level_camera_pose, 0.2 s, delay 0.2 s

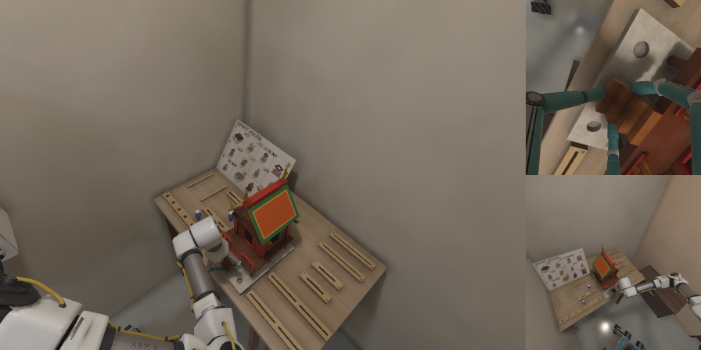R -78 980 504, 16 98 14, 72 -21 66, 42, tips 0 -18 198, 27 16 199, -28 16 199. Base. Camera 1037, 5 69 72, 100 -7 0
R481745376516598514572479566042t500500500i500500500m500500500 B500500500

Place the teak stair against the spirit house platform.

R481748376515598514572479566027t500508498i484494496m517495496
